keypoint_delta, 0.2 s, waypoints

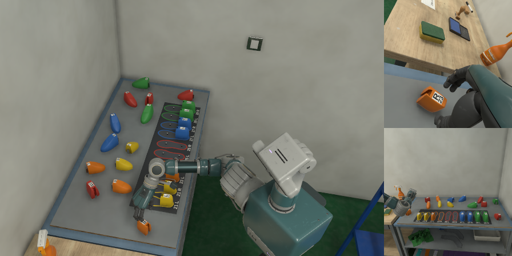R -111 1399 942, 1 100 0, -55 1 -84, 52, tips 15 13 125, 24 80 126, 6 81 126, -10 39 65, -21 39 59. Base. Camera 1519, 5 68 73, 100 -7 0

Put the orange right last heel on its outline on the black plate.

R490510485499500494499499506t500500500i500500500m500500500r500500501l500500500 B500500500
